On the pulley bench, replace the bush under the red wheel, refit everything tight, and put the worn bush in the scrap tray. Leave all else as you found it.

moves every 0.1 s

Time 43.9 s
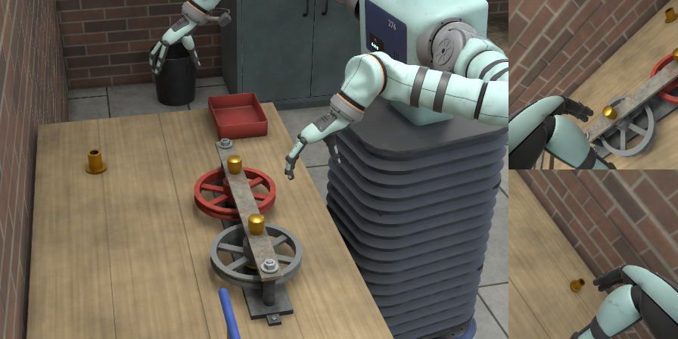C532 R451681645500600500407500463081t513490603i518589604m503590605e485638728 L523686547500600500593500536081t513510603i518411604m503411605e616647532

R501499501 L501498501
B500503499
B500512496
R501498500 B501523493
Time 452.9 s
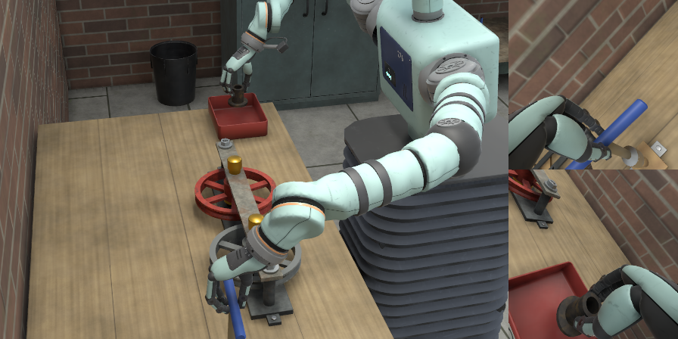C532 R485718689500600500414500450023t513520604i518557605m504555605e542644759 L486699468500600504599500516011t511477607i518453605m502453605e574650503

R500519499496499498500 L501499501
R500524500497499499500 L501499502
R501523501 L502499503
R502516502 L503498503
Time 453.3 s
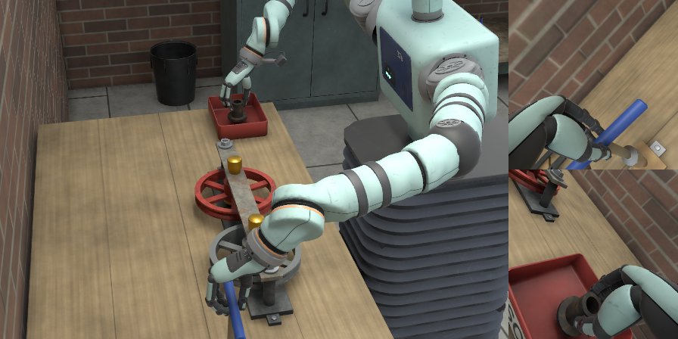C532 R485729689502600496414500449023t513520604i518557605m504555605e539649758 L486700468500600504599500516011t511477607i518453605m502453605e574650503

R502508501 L503498502
R501505501 L503498502
R501504501 L502499502
L501500501
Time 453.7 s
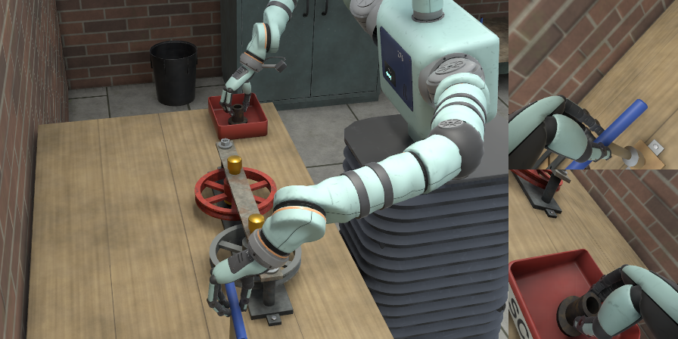C532 R485731689502600496414500449023t513520604i518557605m504555605e538651758 L486701469500600503599500516011t511477607i518453605m502453605e575650503

R501499501 L501501501
L501501501
L501500502
hold
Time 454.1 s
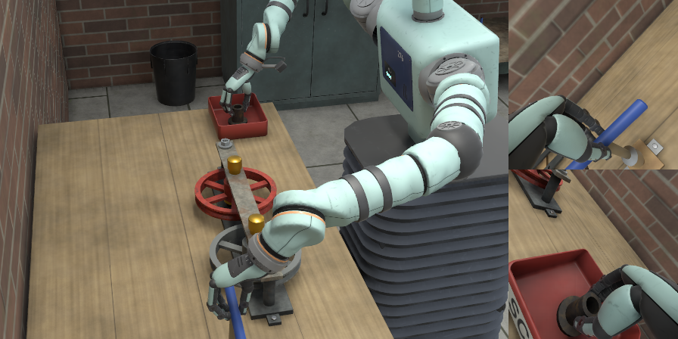C532 R485731689502600497414500449023t513520604i518557605m504555605e538651758 L486703469500600504599500516011t511477607i518453605m502453605e574651503

hold
hold
R501500501t500509498i500493498m500497499 L501502501
R501500501500499500500t499500500i500499500m500499500 L501507501
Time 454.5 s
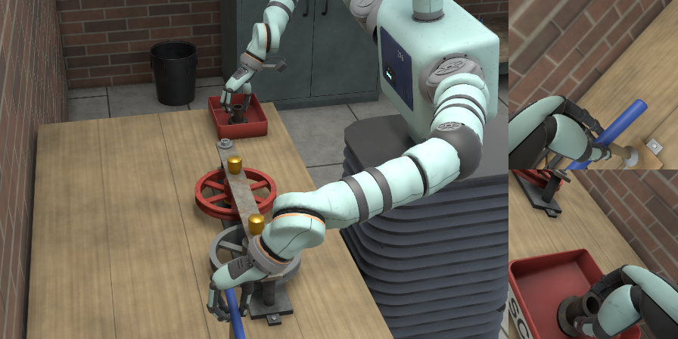C532 R485732689501600497414499449024t513520604i518557605m504555605e537651758 L486704469500600504599500516011t511477607i518453605m502453605e574651503

Rt500499500i500501500m500501500 L501508501
R501499501t500499500i500502500m500502500 L501507501
Rt500499500i500503500m500503500
R501498501t500498500i500503500m500503500 L502498502
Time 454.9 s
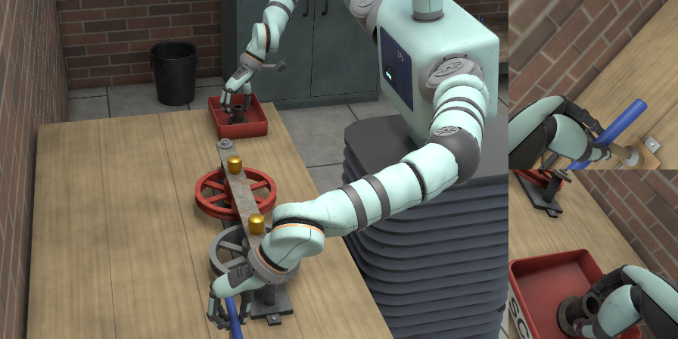C532 R485732689502600497415500448029t513517604i518559605m504557605e537651758 L486708469500600504599500516011t511477607i518453605m502453604e574653503

R501493501t500492500i500508500m500510500
R501486501500501500500t500488500i500513500m500515500
R502480501t500484500i500517500m500518500
R501474500t500486500i500515500m500516500
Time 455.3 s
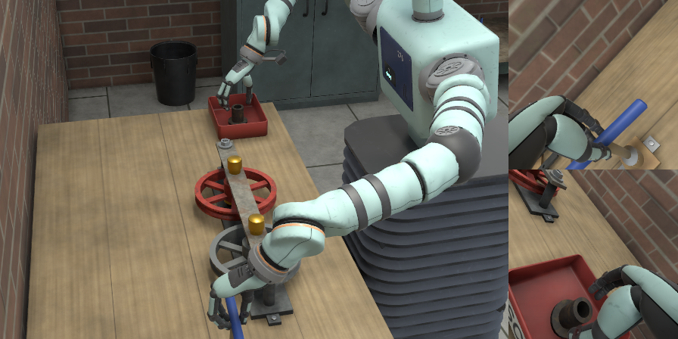C532 R485725689502600497414500449057t513504605i518574606m504573605e539648758 L486708469500600504599500516011t511477607i518453605m502454604e574653503

R498466500
R495458500
R494452499t500499500
R494450499
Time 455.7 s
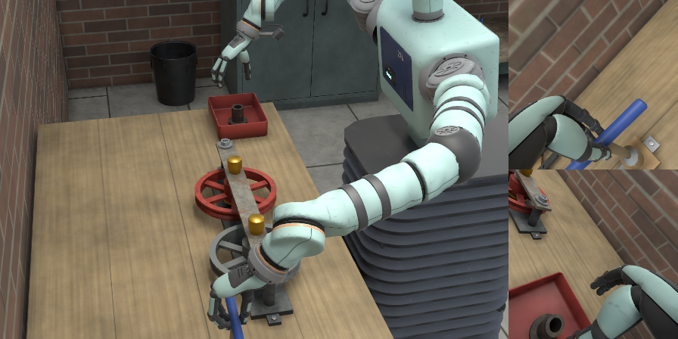C532 R482706688502600497414500449070t513498605i518580606m504581605e544641759 L486708469500600504599500516011t511477607i518453605m502454604e574653503

R494455500
R495462500
R497472500
R498482500
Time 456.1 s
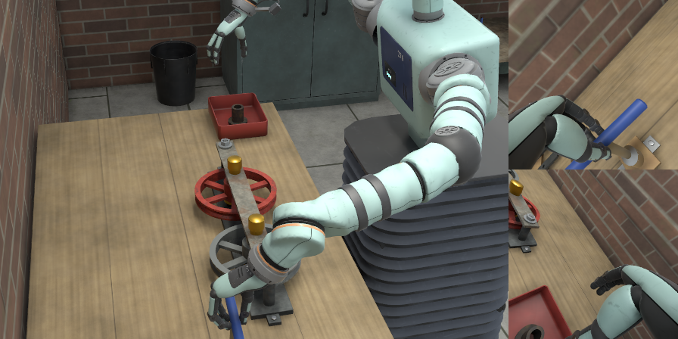C532 R480692688502600497414500449070t513498605i518580606m504581605e546638758 L486708469500600504599500516011t511477607i518453605m502454604e574653503

R500491501
hold
hold
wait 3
L501497500
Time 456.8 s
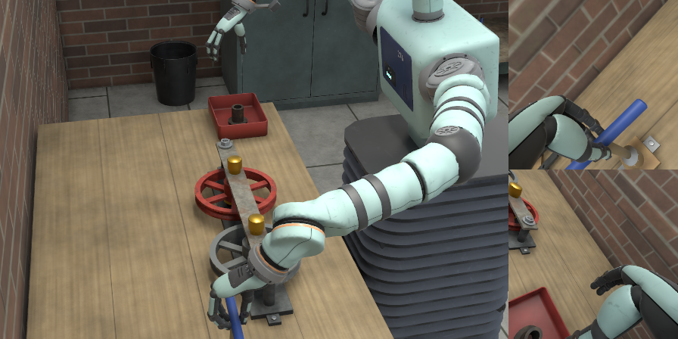C532 R480691688502600497414500449070t513498605i518580606m504581605e546638758 L486708469500600504599500516011t511477607i518453605m502454604e574653503

hold
hold
L501499501t500491498i500503499m501505498
L501499501500499500500t500497499i500501499m500502499
Lt500501500i500499500m500499500
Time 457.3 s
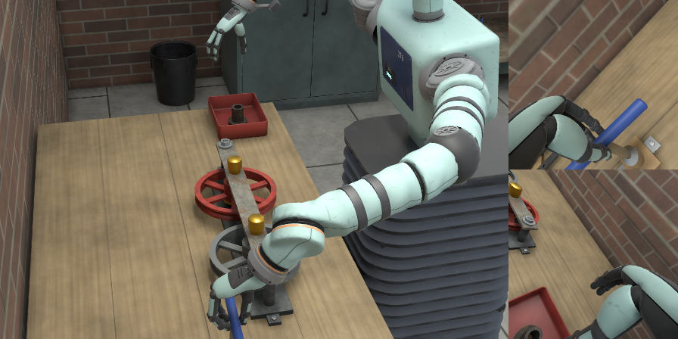C532 R480691688502600497414500449070t513498605i518580606m504581605e546638758 L486708468500600504599500517012t511478606i519453605m501453605e574653503

L501498501t500501500i500498500m500498500
Lt500502500i500498500m500498500
L501497501t500502500i500497500m500498500
L502493501t500504499i500495500m500494500
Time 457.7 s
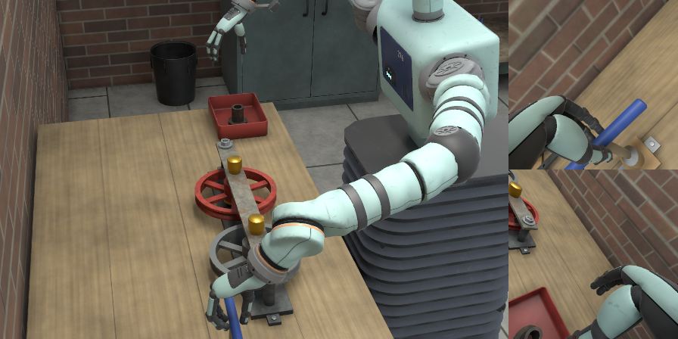C532 R480691688502600497414500449070t513498605i518580606m504581605e546638758 L486708468500600504599500517017t511480606i519450605m501450605e574653503

L502488501500501500500t501505498i500490500m500488500e498495501
L501482501t501508498i499486500m500484500e497491502
L503478502t501511499i499483500m502482501
L516477505t501514499i499482500m502482500
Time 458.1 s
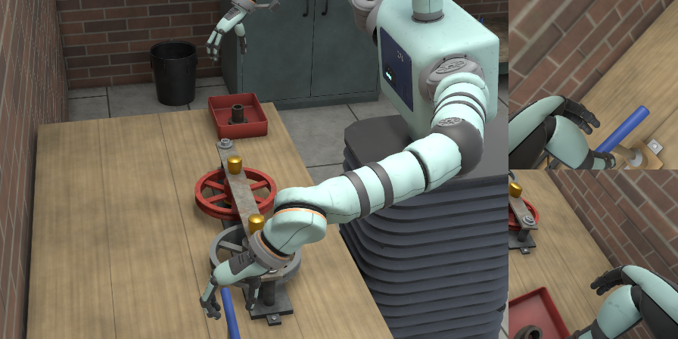C532 R480691688502600497414500449070t513498605i518580606m504581605e546638758 L487700469500600504599500516043t512489605i518434606m502433605e574649503

L530477507t501515500i500482500m502483500
L535479508m501489500
L532482508
L523487506m500499500
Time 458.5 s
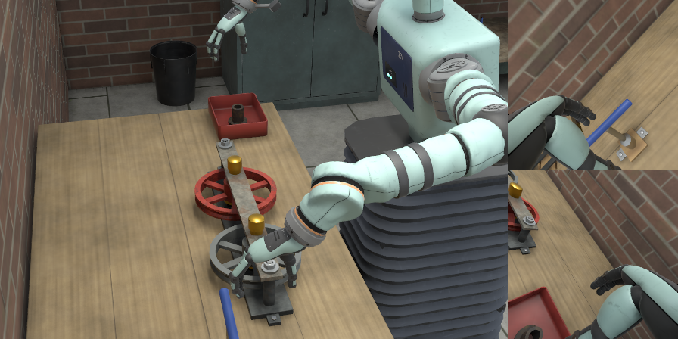C532 R480691688502600497414500449070t513498605i518580606m504581605e546638758 L501692472499600503599500516070t513502605i518420606m503419605e590643502

L515491504
L507495502
L503497501
hold
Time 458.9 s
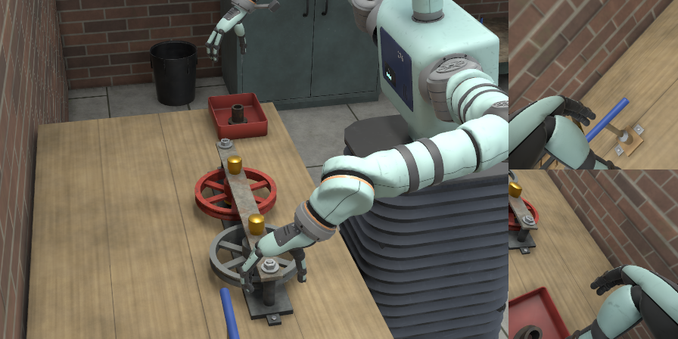C532 R480691688502600497414500449070t513498605i518580606m504581605e546638758 L503691472500600503599500516070t513502605i518419606m503420605e594642502

hold
hold
hold
hold
